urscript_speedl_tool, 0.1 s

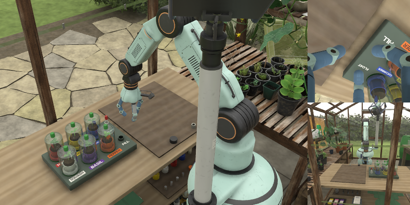R -92 939 1147, -1 100 -3, -67 -3 -74, 47, tips 0 -32 147, 27 15 146, -27 16 147. Base. Camera 1076, 1 60 80, 100 -1 0

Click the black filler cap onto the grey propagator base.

speedl(in_tool([0.191, -0.111, 0.070, -0.06, 0.03, -0.28]), a=5)
rq_move(171)
set_thumb([0.000, 0.000, 0.000])
set_index([0.000, 0.000, 0.000])
set_middle([0.000, 0.000, 0.000])
set_base([0.000, 0.000, 0.00])
